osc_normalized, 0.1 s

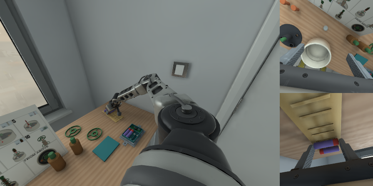R 544 -547 830, 54 -17 -82, 30 95 0, 64. L 494 15 1061, 0 0 -100, 15 -99 0, 110. Base. Camera 77 -83 1333, 36 -80 -48, -91 -40 0

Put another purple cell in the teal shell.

[-0.005, 0.000, 0.028, 0.000, 0.000, 0.000, 0.05, 0.000, 0.000, 0.000, 0.000, 0.000, 0.000, -1.00, 0.000, 0.000, 0.000]
